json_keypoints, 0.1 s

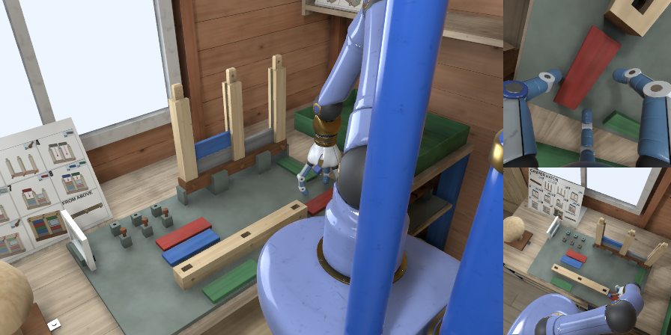R 384 -255 834, 0 1 -100, 100 3 0, 79, tips 0 -47 146, 41 24 147, -41 23 147. Base. Camera -272 500 1519, 67 -52 -53, -63 -78 -3
{"arm": {"points": [384.4, -255.8, 954.3, 334.9, -256.3, 834.4, 433.4, -253.8, 834.2], "thumb": [0.0, -47.1, 146.5], "index": [41.0, 23.9, 146.8], "middle": [-41.0, 23.4, 146.9]}, "base": [0.0, 0.0, 0.000]}

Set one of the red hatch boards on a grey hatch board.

{"arm": {"points": [383.4, -253.7, 947.6, 334.1, -254.7, 827.5, 433.1, -253.0, 827.7], "thumb": [0.0, -47.0, 146.4], "index": [41.1, 23.9, 146.8], "middle": [-41.4, 24.0, 146.5]}, "base": [0.1, 0.0, 0.000]}
